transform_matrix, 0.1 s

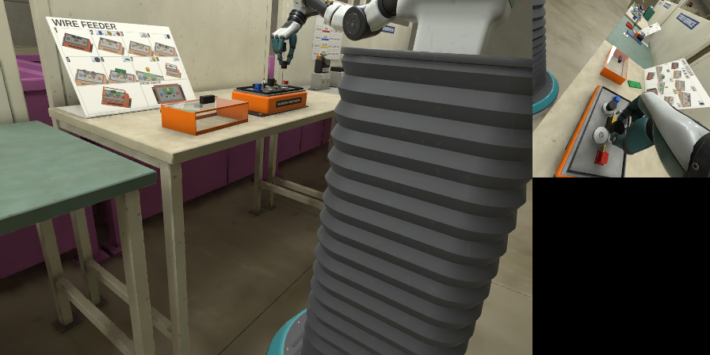R 569 -330 1024, 0 0 -100, 17 98 0, 12, tips 17 28 124, 16 64 126, 7 45 63, -10 43 56, -22 42 51. Base. Camera -147 739 1089, 54 -75 -38, -80 -60 6
matrix: -0.985 0.174 0.002 0.569 0.174 0.985 0.004 -0.330 -0.001 0.004 -1.000 1.024; gripper: 0.012; thumb: 0.017 0.028 0.124; index: 0.016 0.064 0.126; middle: 0.007 0.045 0.063; ring: -0.010 0.043 0.056; little: -0.022 0.042 0.051
base: 0.000 0.000 0.000

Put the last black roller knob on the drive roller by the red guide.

matrix: -0.985 0.173 0.002 0.569 0.173 0.985 0.004 -0.329 -0.001 0.004 -1.000 1.020; gripper: 0.000; thumb: 0.018 0.044 0.119; index: 0.018 0.047 0.120; little: -0.021 0.042 0.051
